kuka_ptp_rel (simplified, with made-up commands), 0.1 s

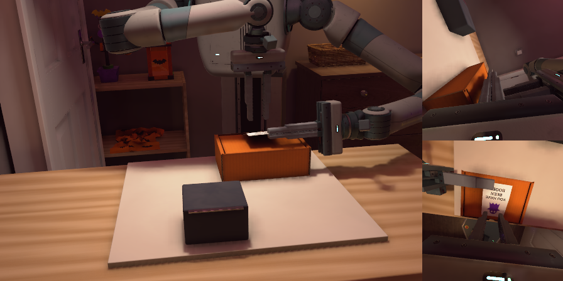R joints 88 -1 -83 105 -90 97 83, 439 134 146, 0 0 -100, 40 -92 0, 30. L joints 5 60 -25 119 143 -29 -9, 507 185 122, 40 -92 -2, -15 -9 98, 0. Torso joints 640. Base. Camera 1485 353 470, -89 -30 -35, -30 95 -4

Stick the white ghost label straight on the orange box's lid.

R: PTP_REL {A1 -0.76, A2 -0.07, A3 -0.79, A4 -0.05, A5 -0.95, A6 -0.54, A7 -0.03}
L: PTP_REL {A1 -0.18, A2 -0.38, A3 0.16, A4 -0.62, A5 -0.01, A6 -0.54, A7 -0.38}
L: GRIP(0.0)
